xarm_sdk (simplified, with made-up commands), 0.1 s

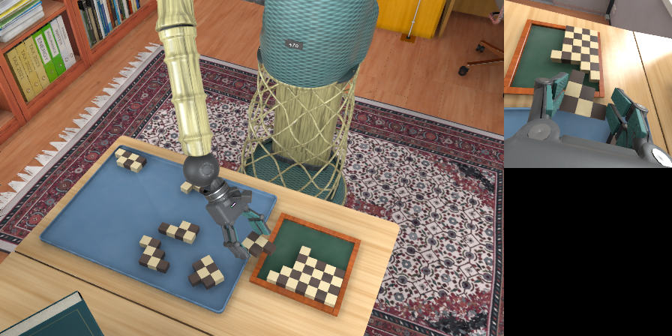R 854 118 93, 16 64 -75, 97 -25 0, 76. Camera 1443 337 1057, -63 -24 -74, -37 93 2
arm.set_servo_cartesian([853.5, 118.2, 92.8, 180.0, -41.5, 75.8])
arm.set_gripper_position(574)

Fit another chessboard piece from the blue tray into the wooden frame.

arm.set_servo_cartesian([855.7, 144.1, 91.6, 180.0, -42.0, 83.7])
arm.set_gripper_position(501)
